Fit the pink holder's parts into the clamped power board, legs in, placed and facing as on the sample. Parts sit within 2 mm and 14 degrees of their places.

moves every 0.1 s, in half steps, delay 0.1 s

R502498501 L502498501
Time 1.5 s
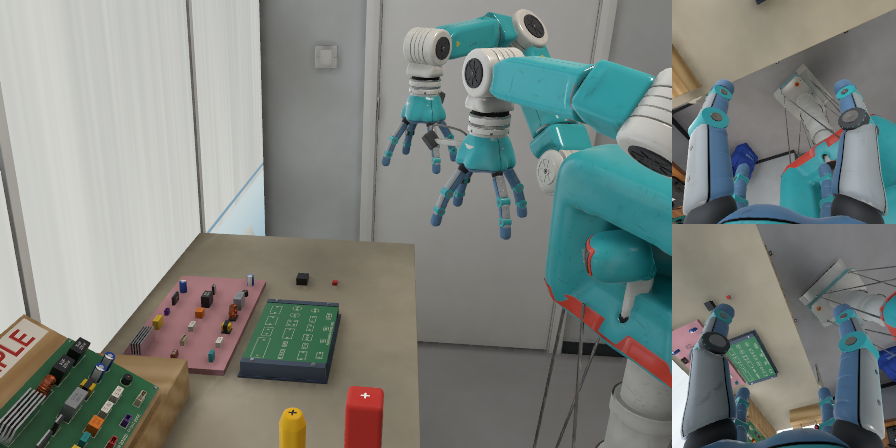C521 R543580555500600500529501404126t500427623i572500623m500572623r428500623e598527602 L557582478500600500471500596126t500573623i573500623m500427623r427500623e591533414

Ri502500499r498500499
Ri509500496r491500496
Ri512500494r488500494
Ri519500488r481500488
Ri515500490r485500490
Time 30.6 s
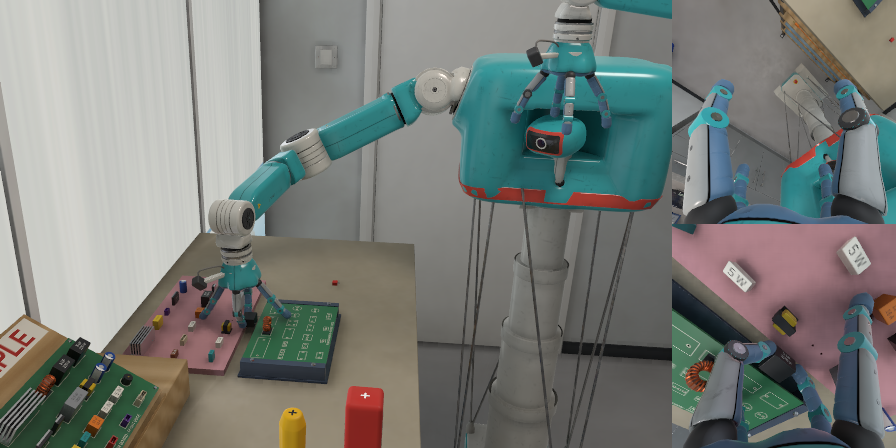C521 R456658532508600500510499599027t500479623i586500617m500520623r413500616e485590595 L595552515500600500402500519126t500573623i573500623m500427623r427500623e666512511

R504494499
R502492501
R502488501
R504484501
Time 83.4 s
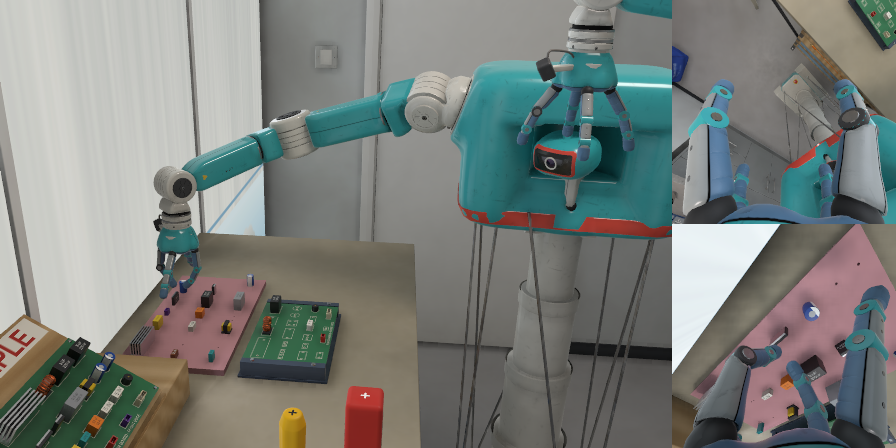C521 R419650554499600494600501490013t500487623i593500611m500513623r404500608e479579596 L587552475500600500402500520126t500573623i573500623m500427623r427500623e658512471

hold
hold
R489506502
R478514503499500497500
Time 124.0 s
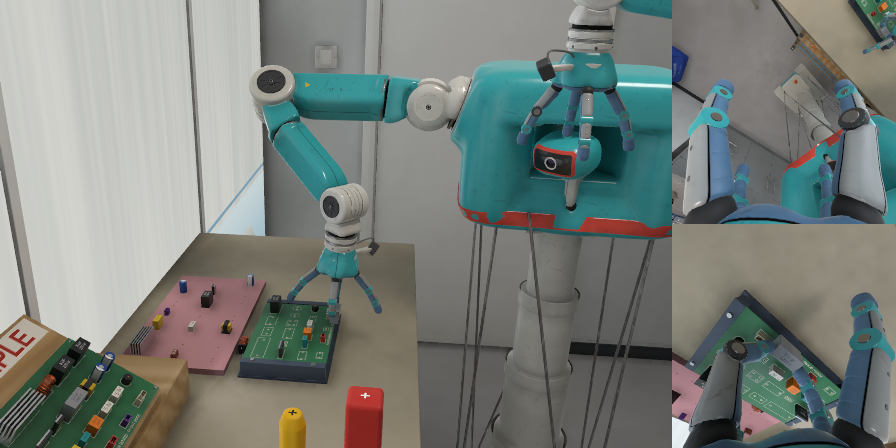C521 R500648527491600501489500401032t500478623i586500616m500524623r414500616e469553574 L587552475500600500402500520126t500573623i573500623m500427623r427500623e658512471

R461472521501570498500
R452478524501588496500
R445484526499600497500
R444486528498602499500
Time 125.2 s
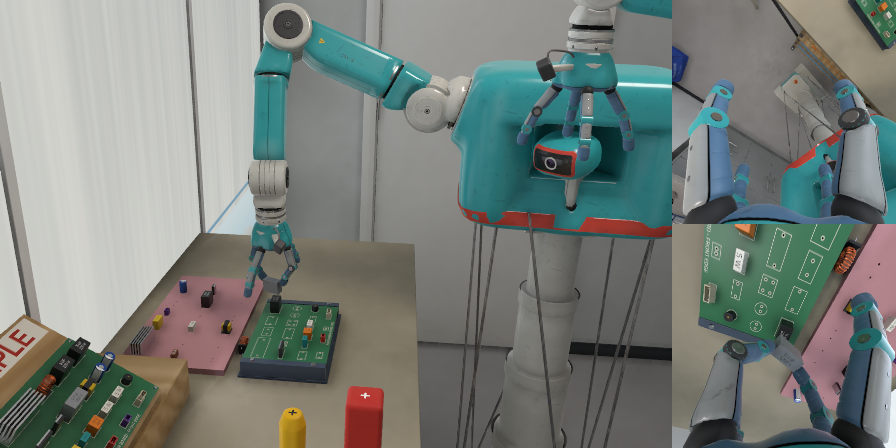C521 R468641543501600502418500557032t500478623i586500616m500524623r414500616e476524575 L587552475500600500402500520126t500573623i573500623m500427623r427500623e658512471

R444512528499602504500
R447518524499596502500
R456528523499580502500
R468538519501562503500
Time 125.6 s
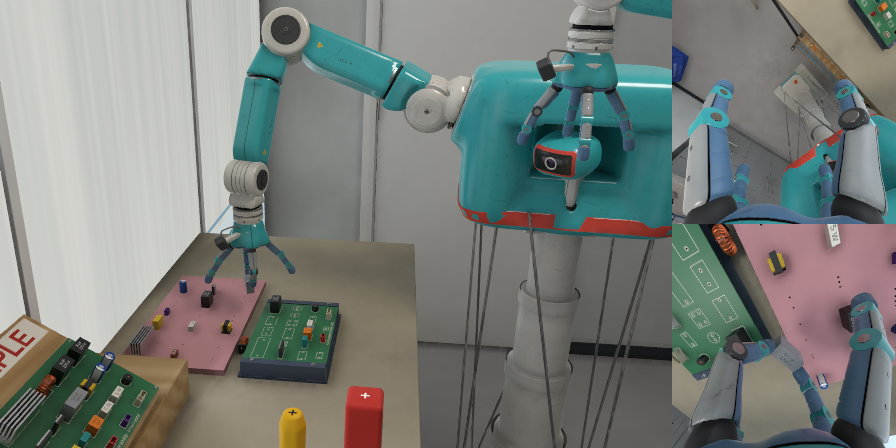C521 R456644548500600500481500598032t500478623i586500616m500524623r414500616e475526576 L587552475500600500402500520126t500573623i573500623m500427623r427500623e658512471

R484538511501534503500
R494530504
R499516502
hold
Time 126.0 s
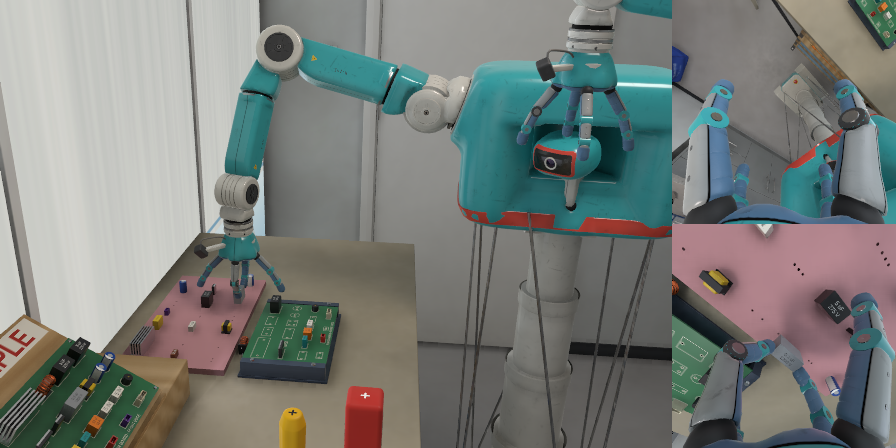C521 R451652551499600500510500599032t500478623i586500616m500524623r414500616e473534578 L587552475500600500402500520126t500573623i573500623m500427623r427500623e658512471

hold
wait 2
R498498499
hold
R498500499499500497500
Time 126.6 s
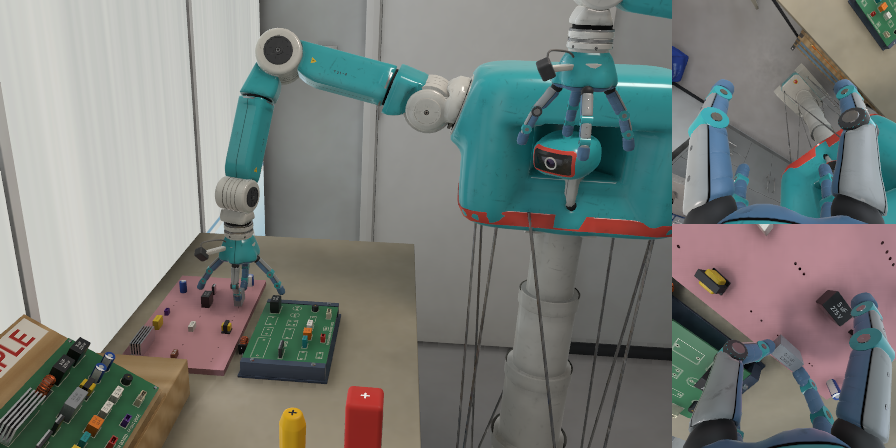C521 R451653551499600501509500600032t500478623i586500616m500524623r414500616e473535578 L587552475500600500402500520126t500573623i573500623m500427623r427500623e658512471

R500502500
R500504500500500500500
R499506502
hold
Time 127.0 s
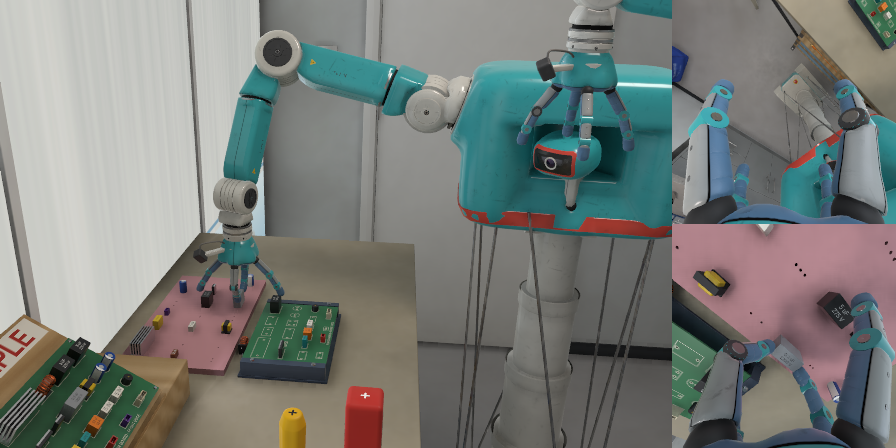C521 R451653551500600500510500600032t500478623i586500616m500524623r414500616e472537578 L587552475500600500402500520126t500573623i573500623m500427623r427500623e658512471

hold
hold
R502498501
hold
hold
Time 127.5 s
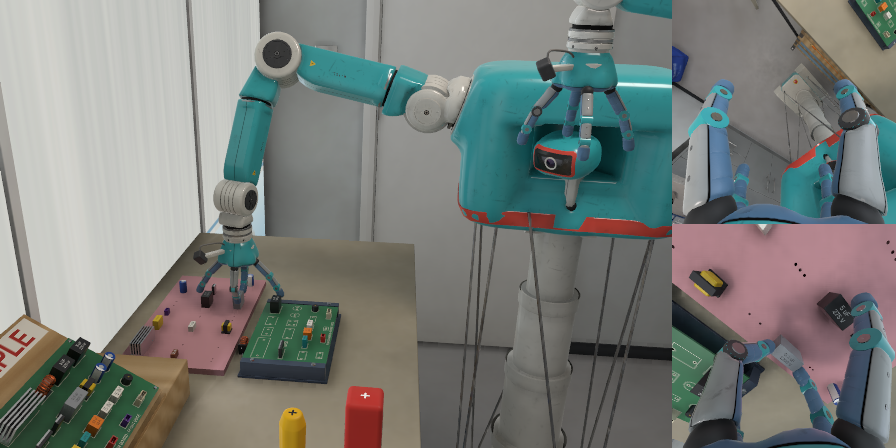C521 R451654551499600500510500600032t500478623i586500616m500524623r414500616e472537578 L587552475500600500402500520126t500573623i573500623m500427623r427500623e658512471

hold
R502500501t500502499m500498499
R504504501t500499500m500499500
Rt500498500m500501500
Rt500497500m500503500
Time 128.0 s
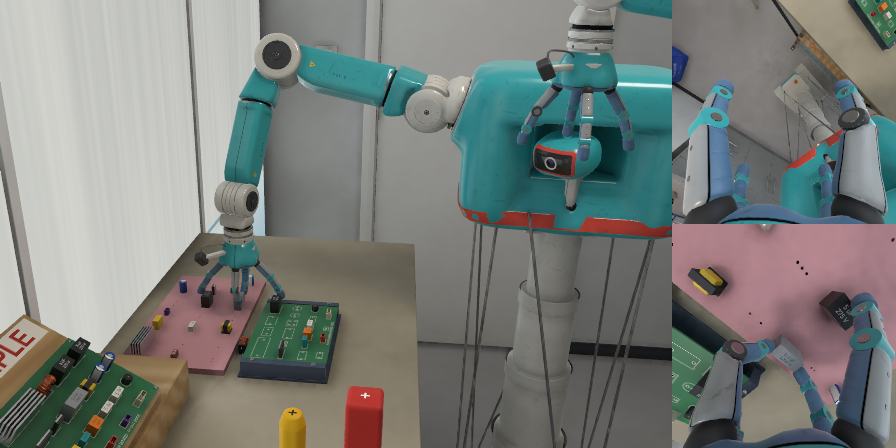C521 R451655551499600500509500600034t500477623i586500616m500524623r414500616e472538578 L587552475500600500402500520126t500573623i573500623m500427623r427500623e658512471

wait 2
Rm500500499
Rm500499500
R500496500
R500486500
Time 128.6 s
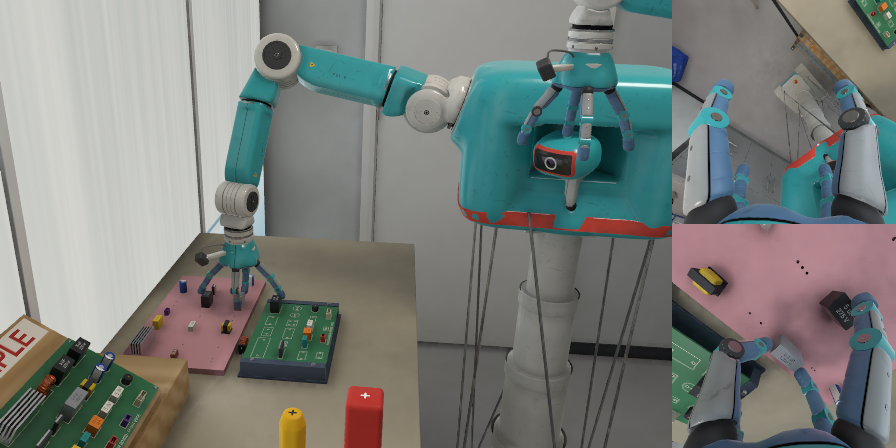C521 R451655551499600500509500600038t500474623i586500616m500526623r414500616e472538578 L587552475500600500402500520126t500573623i573500623m500427623r427500623e658512471

R501472496t500499500m500501500
R504466476503504499500t500498500i505500497r495500497
R508468450504508495500i507500496r493500495
R510474419507512492500i507500495r492500495
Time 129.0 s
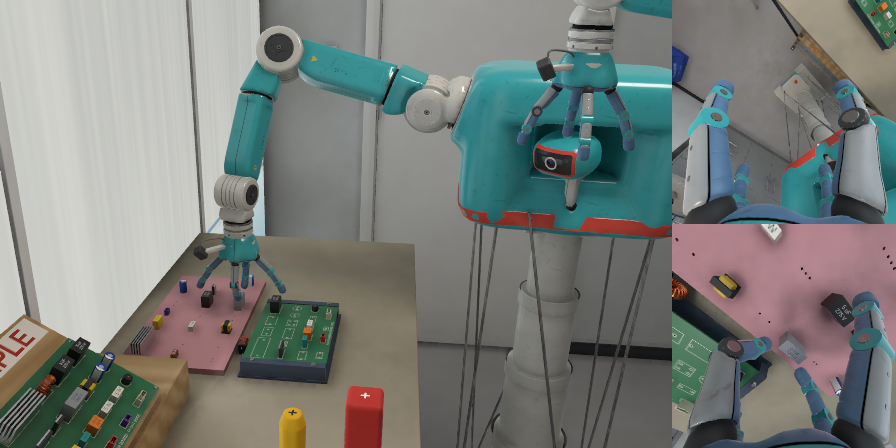C521 R452650547500600501512499599040t500473623i589500614m500527623r411500614e473534577 L587552476500600500402500520126t500573623i573500623m500427623r427500623e658512471

R513484399510516489500i505500496r494500496
R516492391510518489500i504500497
R514498395510516489500
R512504409510514491500r499500499
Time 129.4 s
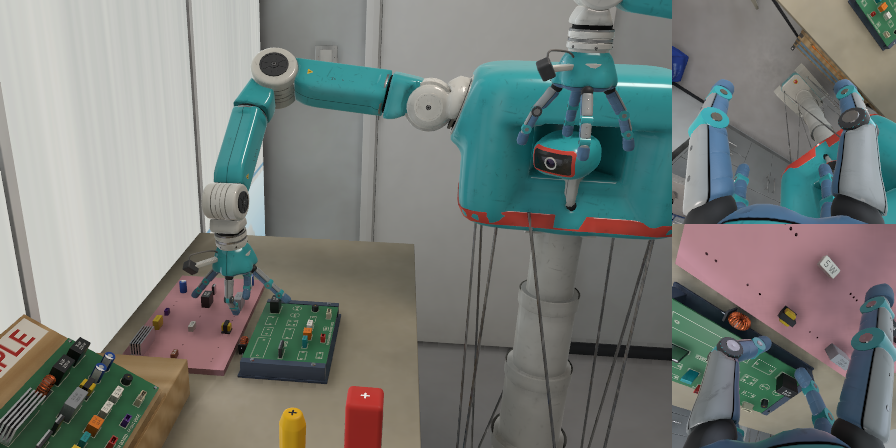C521 R455647528508599507522492597041t500472623i595500610m500527623r404500609e470546575 L587552475500600500402500520126t500573623i573500623m500427623r427500623e658512471

R512510428506512494500
R508518456504508495500i501500499
R505520480
R502512494
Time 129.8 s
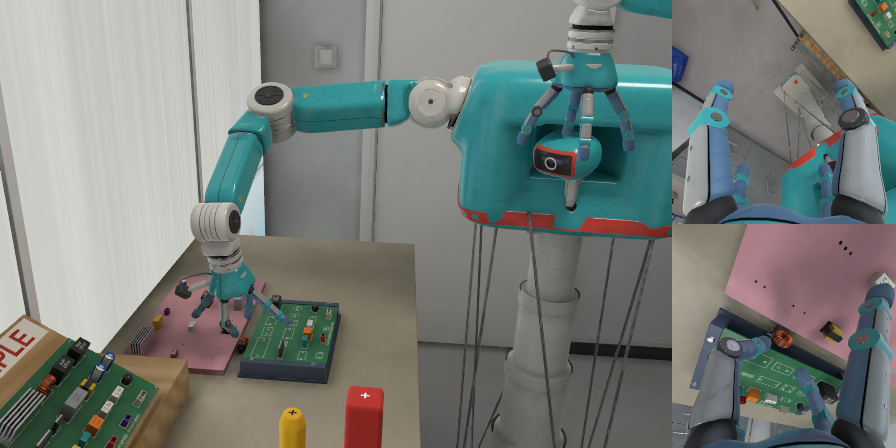C521 R457651512515598511530485594041t500472623i595500609m500527623r405500610e469561566 L587552475500600500402500520126t500573623i573500623m500427623r427500623e658512471

hold
hold
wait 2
R499510504
R500522506502500501500
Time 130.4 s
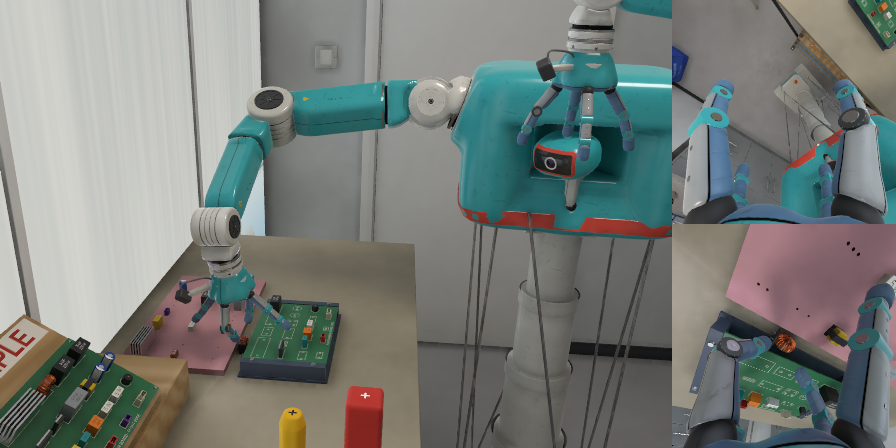C521 R457652511515598511530485594041t500472623i595500609m500527623r405500610e469563565 L587552475500600500402500520126t500573623i573500623m500427623r427500623e658512471

R500526506
R499522502
R502520501
R500514500t500505500i501500499m500497501
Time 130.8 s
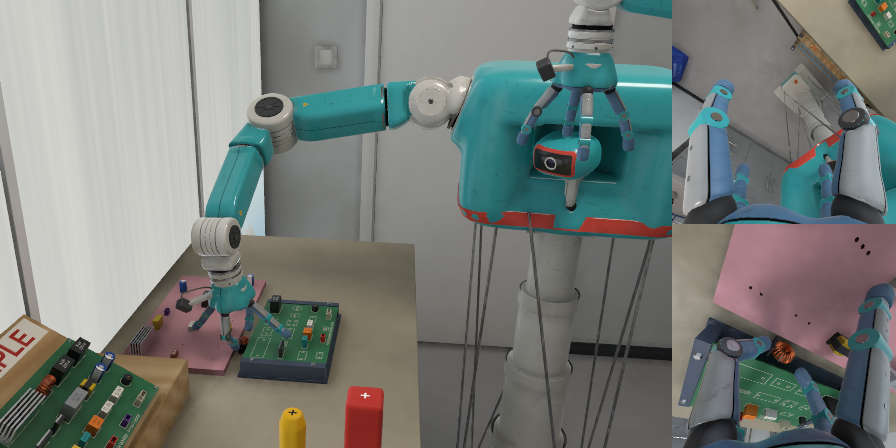C521 R457656512514598512530484594041t500472623i595500609m500527623r405500610e470567564 L587552475500600500402500520126t500573623i573500623m500427623r427500623e658512471

R499508502t500506500m500496501
R499504502t500506500m500495500
Rt500506500m500494500
Rt500506500m500494500
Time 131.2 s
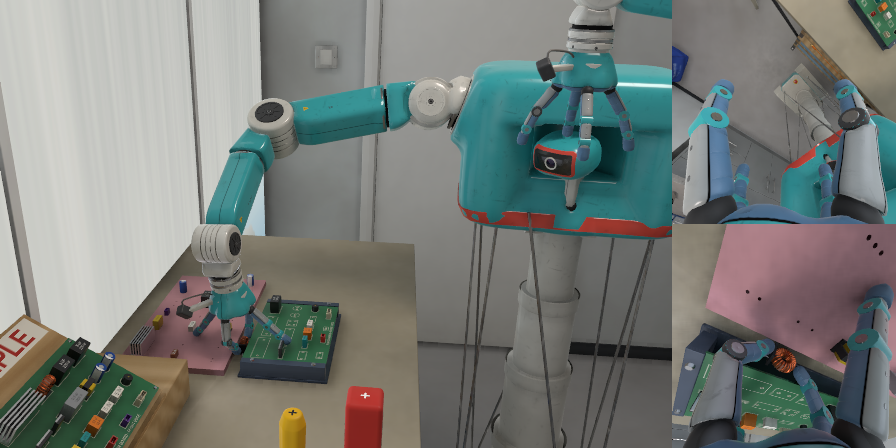C521 R457660512514598512530484594033t500478623i595500610m500524624r405500610e470569564 L587552475500600500402500520126t500573623i573500623m500427623r427500623e658512471

Rt500502499m500497499r499500499
Rt500505497i499500500m500492496r501500500
Rt500504497i497500502r503500502
Rt500506498i497500503m500491497r503500503
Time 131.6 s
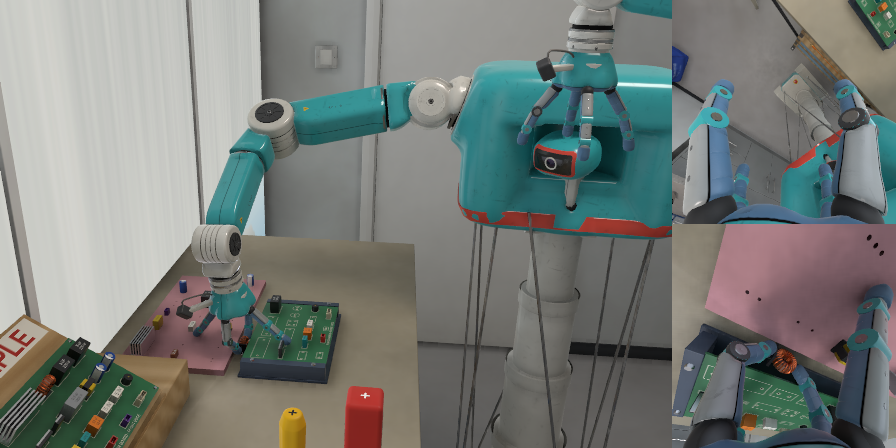C521 R457660512514598512530484594029t500480624i595500610m500523624r405500610e470569564 L587552475500600500402500520126t500573623i573500623m500427623r427500623e658512471

Ri498500502r502500502
R502494501
R502490501i498500501r501500501
R499484502
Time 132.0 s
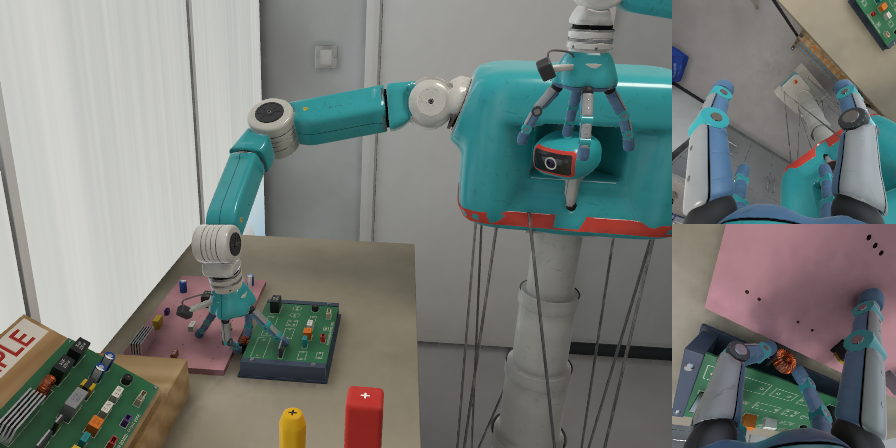C521 R457660512514598512530484594028t500480623i591500613m500521624r410500614e470569564 L587552475500600500402500520126t500573623i573500623m500427623r427500623e658512471

R497482501
R496482501
R492482499
R481484500
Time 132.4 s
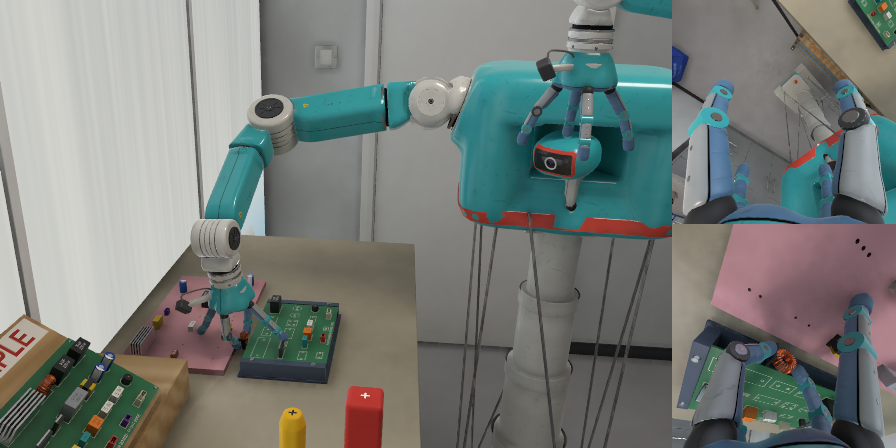C521 R456657512514598512530484594028t500480624i586500617m500521624r411500614e470567564 L587552475500600500402500520126t500573623i573500623m500427623r427500623e658512471

R471490499
R463496498
R460498499
R462500500
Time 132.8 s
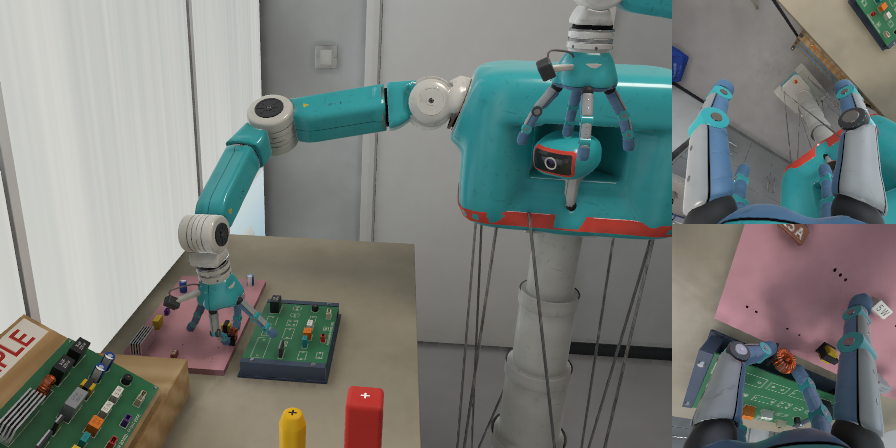C521 R451655512514598512530484594028t500480624i585500617m500521624r411500614e470567563 L587552475500600500402500520126t500573623i573500623m500427623r427500623e658512471

R468502500
R479502499
R489500501
hold
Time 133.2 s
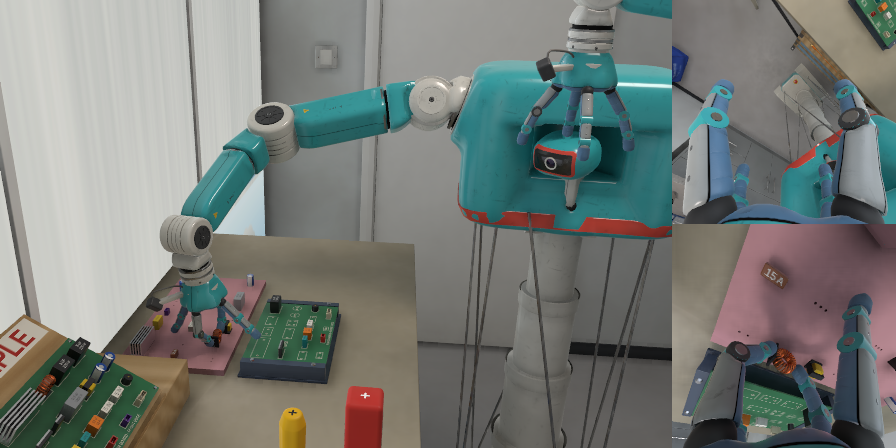C521 R444656512515598512530484594028t500480624i585500617m500521624r411500614e470570560 L587552475500600500402500520126t500573623i573500623m500427623r427500623e658512471

hold
hold
R500500500
R499504502
R501504503
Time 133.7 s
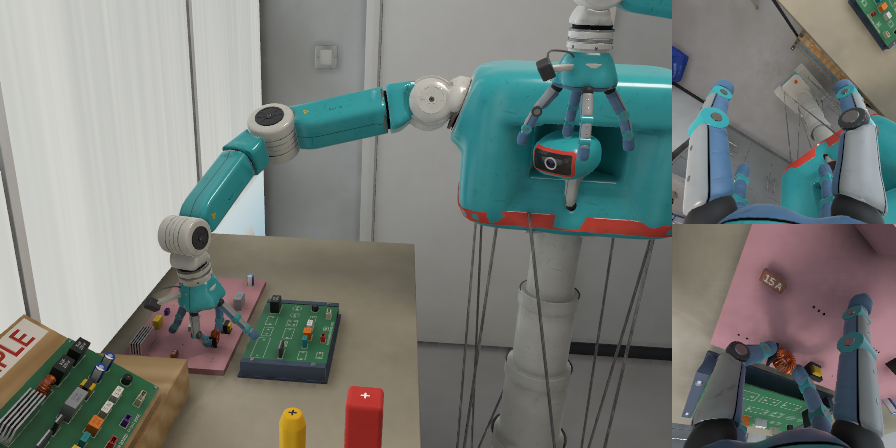C521 R443656512515598512530484594028t500480624i585500617m500521624r411500614e471571560 L587552475500600500402500520126t500573623i573500623m500427623r427500623e658512471

R501502503t500504498i503500498m500493497
Rt500501499i501500499m500498499
Rt500499500i501500500m500501500
Rt500498500i499500500m500502500
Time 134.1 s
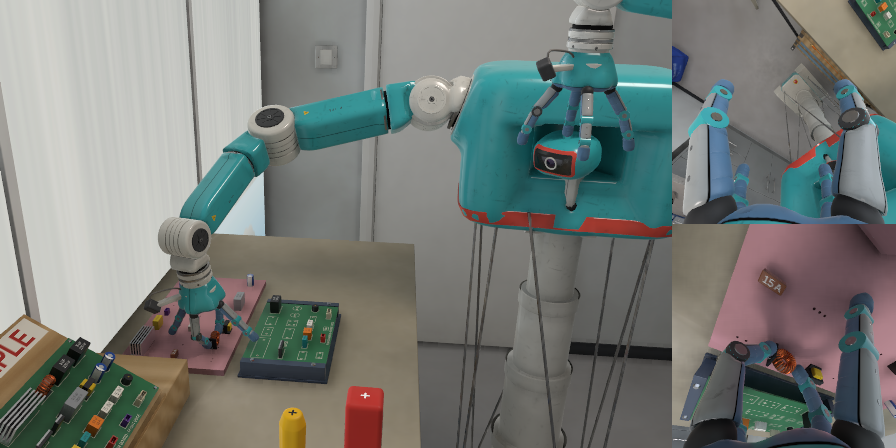C521 R443657512514598512530484594028t500480623i586500617m500521624r411500614e471571559 L587552475500600500402500520126t500573623i573500623m500427623r427500623e658512471

Rt500497500i499500501m500503500
Rt500496500m500504500
Rt500496500i506500496r497500497
Ri505500496r495500496
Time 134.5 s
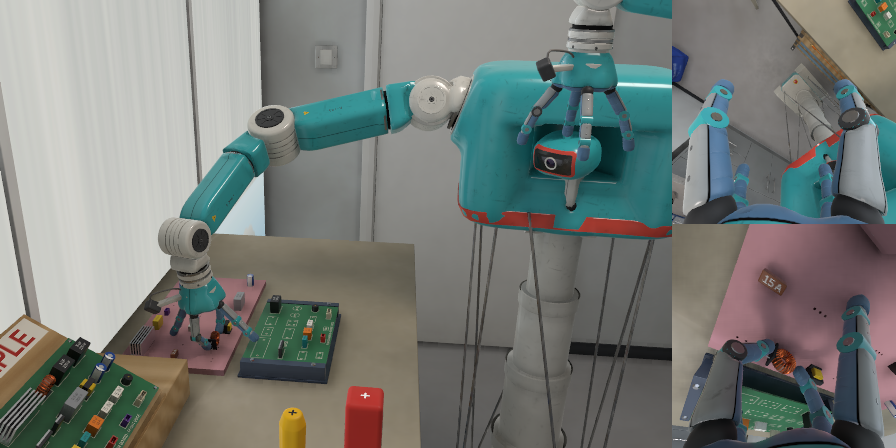C521 R443657512514598512530484594033t500477623i584500618m500524624r411500614e471571559 L587552475500600500402500520126t500573623i573500623m500427623r427500623e658512471

Ri508500493r496500497
hold
Ri506500495r497500497
Ri505500496r497500497
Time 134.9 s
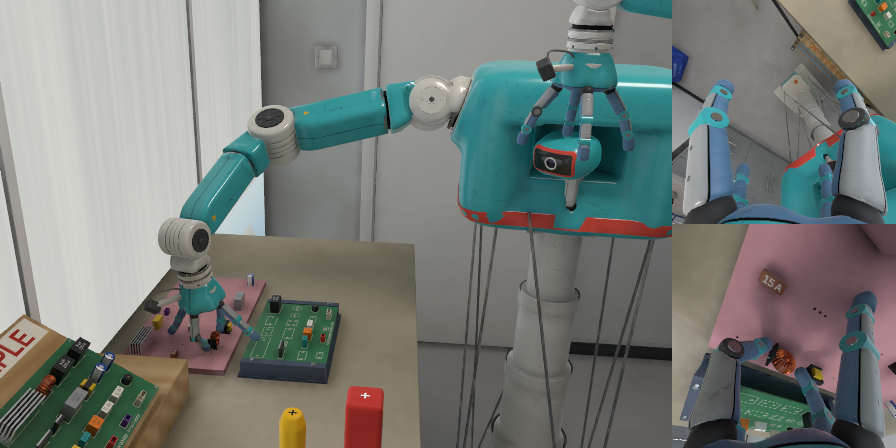C521 R443657512514598512530484594039t500474623i589500615m500527624r407500611e471571559 L587552475500600500402500520126t500573623i573500623m500427623r427500623e658512471

Ri504500497r497500497
Rm500499499r498500498
Ri503500497
Ri503500497
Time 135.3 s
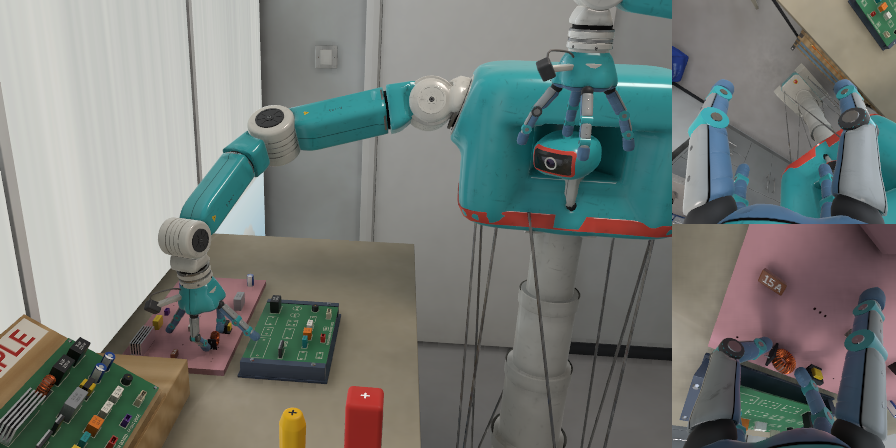C521 R443657512514598512530484594039t500474623i592500612m500526623r408500612e471571559 L587552475500600500402500520126t500573623i573500623m500427623r427500623e658512471

Ri503500497r496500496
R500496500i506500495
R500482500
R502468501500496500500
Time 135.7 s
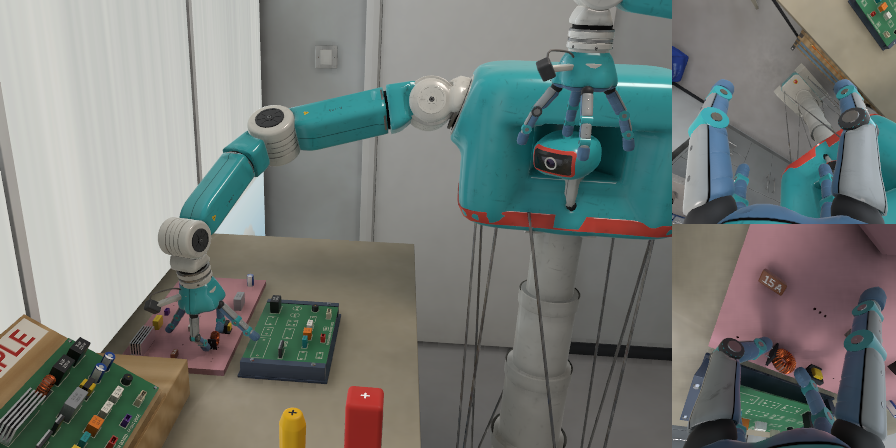C521 R443657511515598512530484594038t500474623i593500611m500526623r408500612e471571559 L587552475500600500402500520126t500573623i573500623m500427623r427500623e658512471

R501462503497478501500i502500498
R501466503495456503500
R504476501492426504500
R504488501490404505500t500505499m500496500
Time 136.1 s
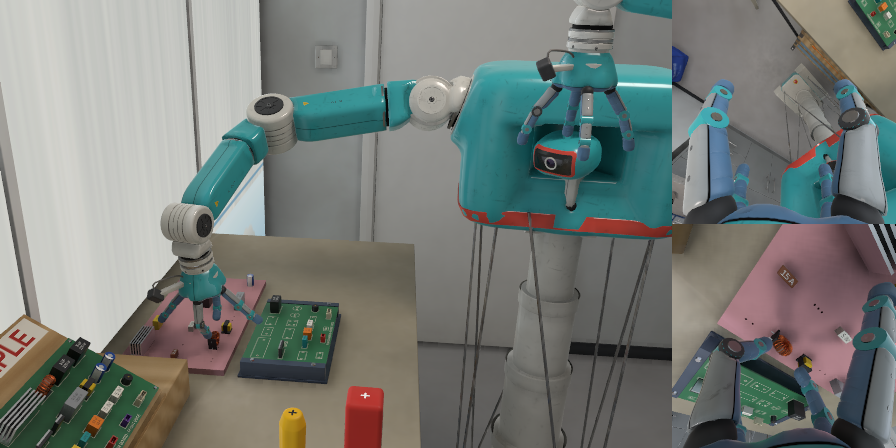C521 R443650512510599513507487599038t500474623i596500609m500526623r408500612e470566562 L587552475500600500402500520126t500573623i573500623m500427623r427500623e658512471

R503494503488394504500t500506499
R504496506489392502500t500505500m500496500
R505496504487392500500t500504500m500496500
R503498503489396496500t500502499i499500501m500496499r496500497
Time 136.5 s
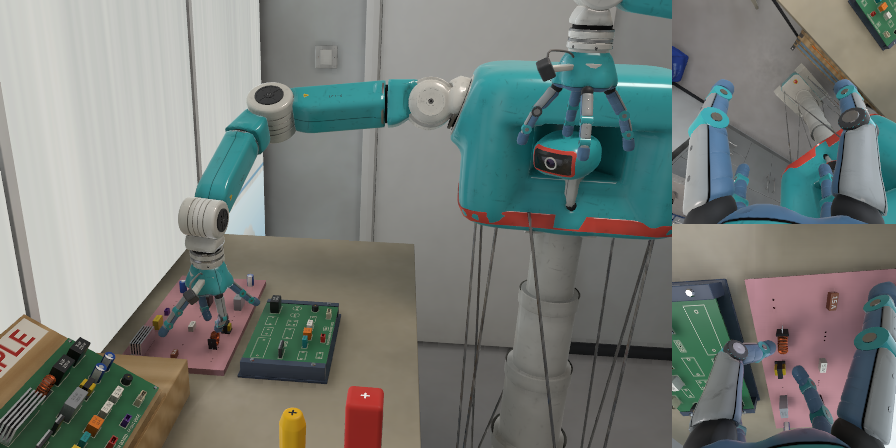C521 R444649512499600508434493575029t500479623i596500608m500522623r408500612e469561566 L587552475500600500402500520126t500573623i573500623m500427623r427500623e658512471

R501500503491408495500t500504498i495500504m500493497r499500499
R499500502493424496500t500501500i499500500m500499500r496500497
R501504503495448496500t500503499i498500502m500496498r499500499
R501508503496470499500i496500503m500497499r503500502
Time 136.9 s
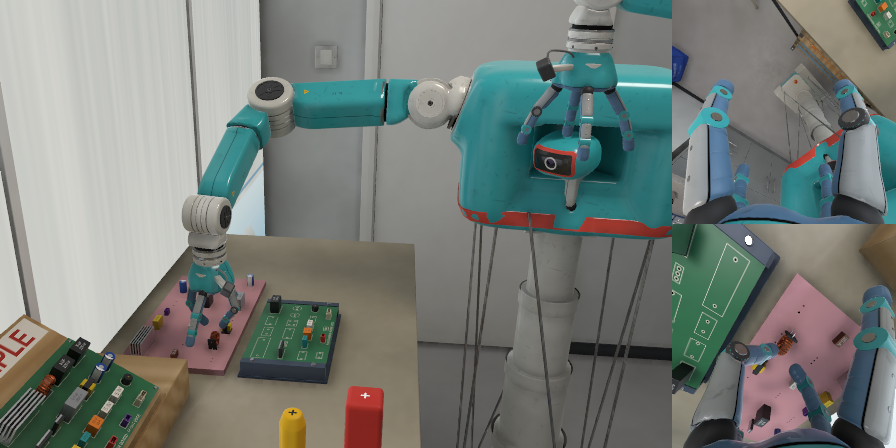C521 R444649512499600501402499521022t500482622i594500610m500518622r406500610e469559569 L587552475500600500402500520126t500573623i573500623m500427623r427500623e658512471

R501506503498488499500t500499501i502500498m500501501r498500499
Rt500500501i501500499m500500501r499500499
Rt500502500i499500501m500498500r502500502
R500498500500500500500t500499501i503500498m500502502r498500498
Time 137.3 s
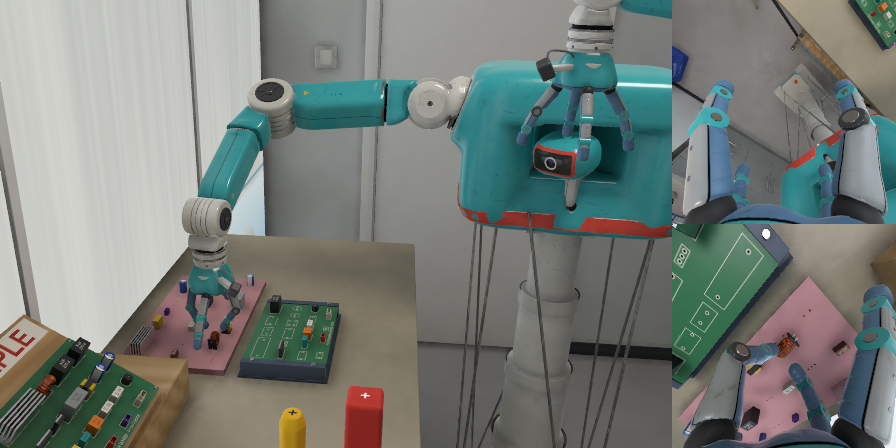C521 R444651512500600500401500513020t500483622i594500610m500517622r406500610e469560569 L587552475500600500402500520126t500573623i573500623m500427623r427500623e658512471

hold
Rt500497501m500503501
hold
hold
R499506502
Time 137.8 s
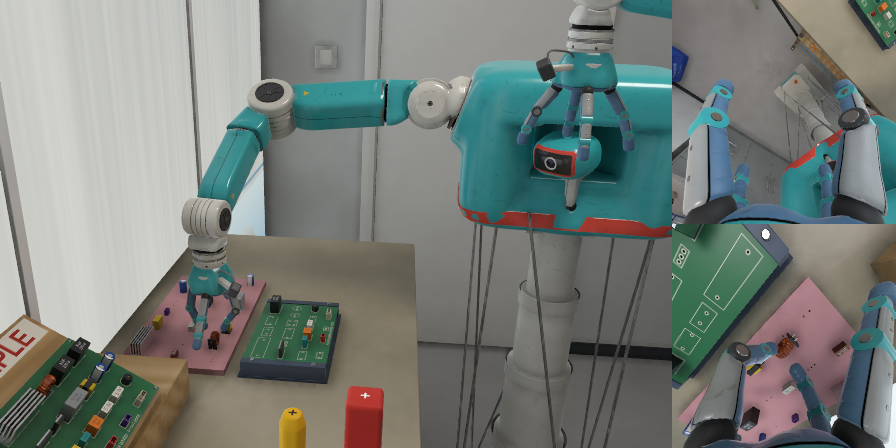C521 R444651512500600500401500512024t500481623i597500608m500518623r404500608e469560569 L587552475500600500402500520126t500573623i573500623m500427623r427500623e658512471

R499516502
R499520502
R502520501t500505500m500496500
R502518501
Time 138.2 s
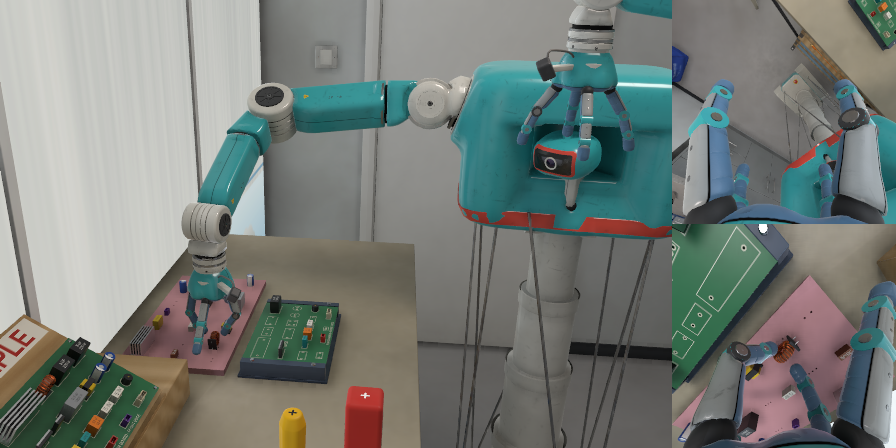C521 R444654512500600500401500513024t500481623i597500608m500519623r404500608e469562569 L587552475500600500402500520126t500573623i573500623m500427623r427500623e658512471

R499514502500502500500t500505500m500495500
R499508502t500505500m500495500
Rt500505500m500495500
Rt500505500m500495500
